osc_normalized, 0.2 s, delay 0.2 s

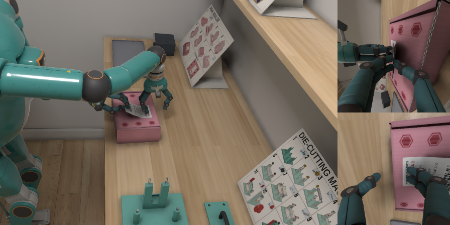R 598 -48 911, 11 1 -99, -99 -3 -11, 57, tips 0 -38 145, 12 36 146, -12 37 146. L 477 -50 924, 91 3 -40, -40 -1 -92, 0, tips 0 6 144, 12 -6 146, -12 -6 146. Base. Camera 353 -1071 1723, 22 75 -62, 97 -18 13

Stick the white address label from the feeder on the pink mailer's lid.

[0.000, 0.000, 0.000, 0.000, 0.000, 0.000, 0.08, 0.000, 0.000, 0.000, 0.000, 0.000, 0.000, 0.000, 0.000, 0.000, 0.000, 0.000, 0.000, 0.000, 0.000, 0.000, 1.00, 0.000, 0.059, 0.033, 0.000, -0.044, 0.023, 0.000, -0.052, 0.028, 0.000, 0.000, 0.000]
